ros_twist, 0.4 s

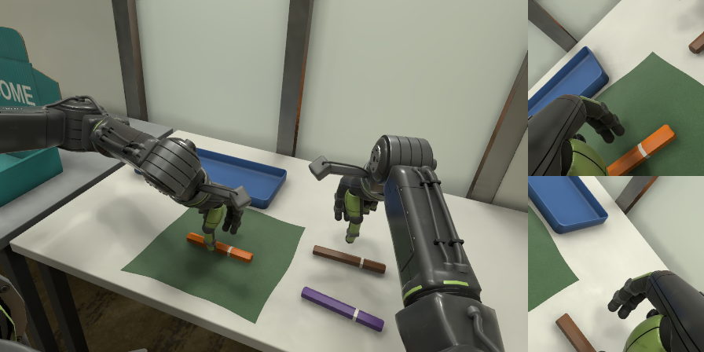R 595 -119 79, 1 0 -100, 71 70 1, 46, tips 15 17 124, 24 78 125, 6 77 125, -10 40 66, -21 39 60. L 437 47 40, 0 0 -100, -96 -28 0, 44, tips 15 -18 124, 24 -77 125, 6 -77 125, -10 -40 64, -21 -40 56. Base. Camera 86 -354 499, 64 56 -52, 68 -73 6

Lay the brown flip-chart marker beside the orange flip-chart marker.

right_twist: {linear: {x: 0.003, y: -0.038, z: -0.059}, angular: {x: 0.02, y: 0.00, z: -0.75}}
right_gripper: {position: 0.046}
right_thumb: {thumb_x: 0.000, thumb_y: 0.000, thumb_z: 0.000}
right_index: {index_x: 0.000, index_y: 0.000, index_z: 0.000}
right_middle: {middle_x: 0.000, middle_y: 0.000, middle_z: 0.000}
right_ring: {ring_x: 0.000, ring_y: 0.000, ring_z: 0.000}
right_little: {little_x: 0.000, little_y: 0.000, little_z: 0.000}
left_twist: {linear: {x: 0.055, y: 0.006, z: 0.077}, angular: {x: 0.00, y: 0.00, z: -0.80}}
left_gripper: {position: 0.047}
left_thumb: {thumb_x: 0.000, thumb_y: 0.000, thumb_z: 0.000}
left_index: {index_x: 0.000, index_y: 0.000, index_z: 0.000}
left_middle: {middle_x: 0.000, middle_y: 0.000, middle_z: 0.000}
left_ring: {ring_x: 0.000, ring_y: 0.000, ring_z: 0.000}
left_little: {little_x: -0.001, little_y: 0.001, little_z: 0.006}
cmd_vel: {linear: {x: 0.000, y: 0.000}, angular: {z: 0.000}}
